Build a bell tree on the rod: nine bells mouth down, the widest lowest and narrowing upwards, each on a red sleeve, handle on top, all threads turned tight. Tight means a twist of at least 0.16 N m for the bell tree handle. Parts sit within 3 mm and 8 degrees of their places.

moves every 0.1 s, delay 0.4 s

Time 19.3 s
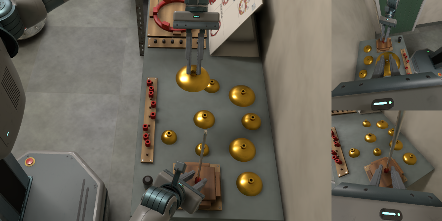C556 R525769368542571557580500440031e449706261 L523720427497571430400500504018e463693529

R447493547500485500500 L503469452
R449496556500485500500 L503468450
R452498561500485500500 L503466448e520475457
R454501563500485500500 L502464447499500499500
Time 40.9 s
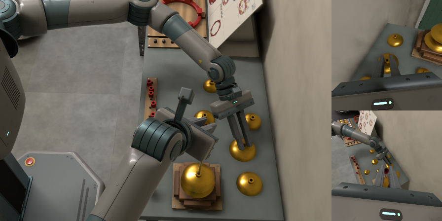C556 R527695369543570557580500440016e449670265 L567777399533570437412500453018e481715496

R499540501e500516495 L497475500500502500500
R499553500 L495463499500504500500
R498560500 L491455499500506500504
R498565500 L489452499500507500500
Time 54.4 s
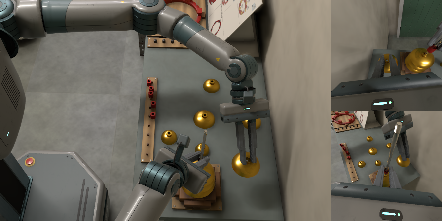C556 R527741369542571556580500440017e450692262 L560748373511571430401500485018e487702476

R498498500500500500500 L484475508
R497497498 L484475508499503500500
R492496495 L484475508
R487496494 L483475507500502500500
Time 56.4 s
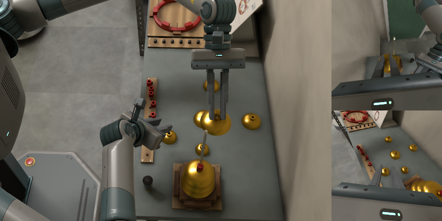C556 R499758413542571556580500440031e473707293 L533706383501571429400500498018e481679495

R494516516 L494482492
hold
hold
hold
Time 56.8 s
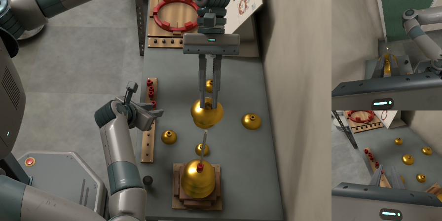C556 R493767431542571556580500440031e478717310 L527693381498571429400500503018e481672493

hold
hold
hold
R499499498
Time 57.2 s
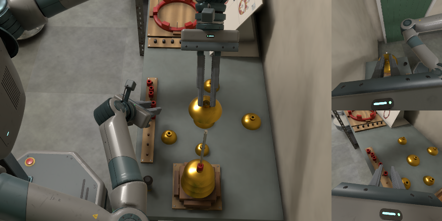C556 R492770433543571556580500440031e478719312 L526690380498571429400500503018e481671492

L499499499
hold
hold
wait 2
R499507499 L498499484
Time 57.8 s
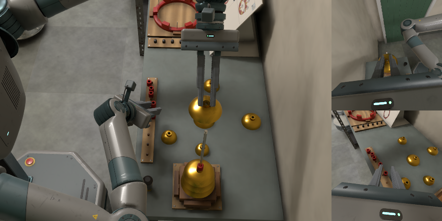C556 R492770433543571556580500440031e478719312 L526690379498571429400500503018e481671492

R499514499 L497499470
R499518499 L497500459
R499516499 L497502460
R499511499 L498509472
R498506500500500500481 L498516484
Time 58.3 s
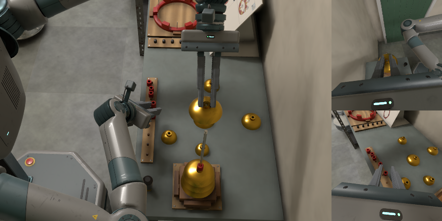C556 R492772433543571556580500440031e478721312 L526690376498571429400500503018e481670489

L498520494
R499500501 L498518498
L499512500
hold
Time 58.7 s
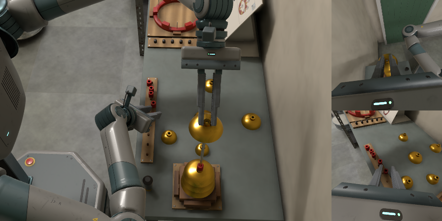C556 R492776433543571556580500440031e477725312 L526692366498571430400500503018e483671481

hold
hold
hold
R499499500500500500493
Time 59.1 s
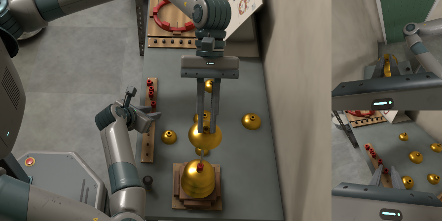C556 R492777433543571556580500440017e477725312 L526697365498571429400500503018e484673482

R499499500500500500504
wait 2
R499492500 L499509500
R499486500 L499520500
R499484500e503488499 L499537500
R499487500e503488499 L499548500
R499490500 L498556500
R499490499 L499559500
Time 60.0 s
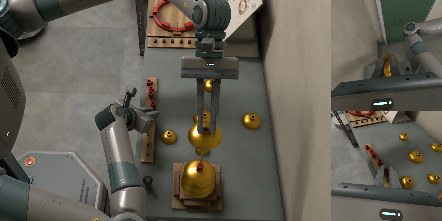C556 R492776433542571556580500440017e477724312 L526698365498571429400500503018e484675482

R499487498 L498560500
R500483496 L498560500e502533503
R500479493 L498556500
R500475490e501479489 L498551500
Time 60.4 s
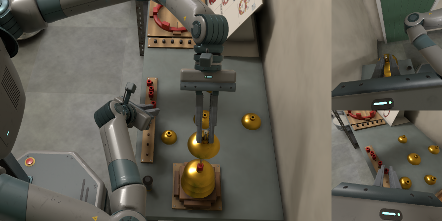C556 R492772433542571556580500440017e478721312 L526713365498571429400500503018e485684485

R501472485 L499540500
R502470481 L498530501
R503469476 L498518500
R503469473 L498511500500500500516
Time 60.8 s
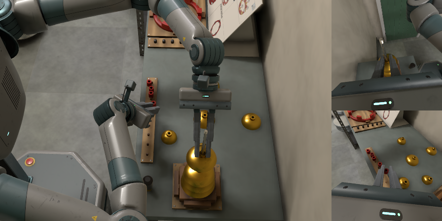C556 R493767432542571556580500440017e479717310 L526732365498571429400500503018e485693487

R504468468e489471466 L499504500
R504469464e485472461
R506468460e481470457 L499499502e501503499
R507468456e477472453 L499498504
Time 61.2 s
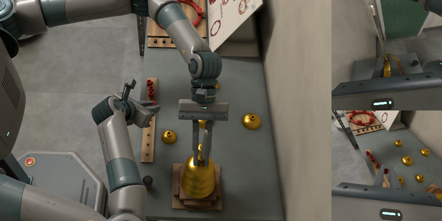C556 R494758426543571556580500440017e477709303 L526741365498571429400500503018e485698487

R508468452e472473450 L499498510e501504501
R509466448e467474447 L501496519
R510465445e463474448 L502497534
R511465443e458474446 L504500549
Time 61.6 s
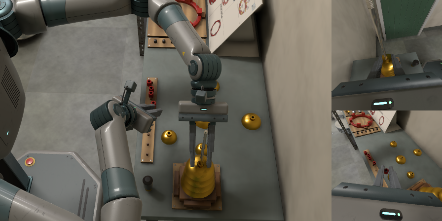C556 R495749415543571556580500440017e472700291 L526742365498571429400500503034e485698487

R513465441 L506506561
R515465441 L507512566
R517464440 L509517567
R518463441 L509521566
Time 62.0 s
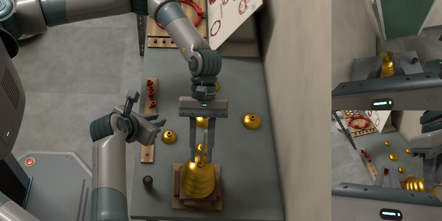C556 R499739398543571556580500440017e462691274 L526741372498571429400500503034e483698494

R520461442e461487469 L510525564
R522459446 L510528563
R525455453 L511532562
R528454463 L510535561
